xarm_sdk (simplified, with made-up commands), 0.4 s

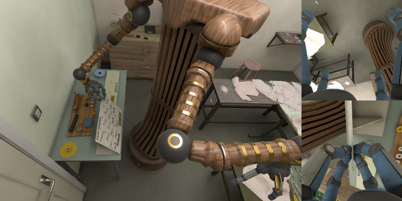R 361 -337 256, -32 30 -90, -2 -95 -31, 6, tips 0 -12 179, 14 1 179, 2 13 180, -12 0 179. L 219 690 602, 0 0 -100, 94 -34 0, 195, tips 0 110 179, 110 0 179, 0 -110 179, -110 0 179. Base. Camera 734 451 1339, -48 -38 -79, -71 70 10
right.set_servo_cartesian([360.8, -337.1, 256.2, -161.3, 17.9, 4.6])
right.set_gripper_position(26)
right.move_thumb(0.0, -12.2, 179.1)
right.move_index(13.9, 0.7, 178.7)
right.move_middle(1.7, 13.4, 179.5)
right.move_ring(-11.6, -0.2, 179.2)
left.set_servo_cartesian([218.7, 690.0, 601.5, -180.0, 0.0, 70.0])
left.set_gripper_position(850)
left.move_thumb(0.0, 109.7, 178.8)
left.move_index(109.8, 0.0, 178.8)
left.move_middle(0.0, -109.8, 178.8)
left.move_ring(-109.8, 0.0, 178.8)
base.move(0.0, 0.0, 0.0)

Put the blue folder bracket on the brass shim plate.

right.set_servo_cartesian([361.6, -338.3, 258.9, -161.3, 17.9, 4.5])
right.set_gripper_position(55)
right.move_thumb(0.0, -16.4, 179.4)
right.move_index(17.3, 0.0, 179.0)
right.move_middle(1.2, 16.8, 179.8)
right.move_ring(-15.8, -0.2, 179.4)
left.set_servo_cartesian([218.5, 690.1, 601.5, -180.0, 0.0, 70.0])
base.move(-0.1, 0.1, 0.0)
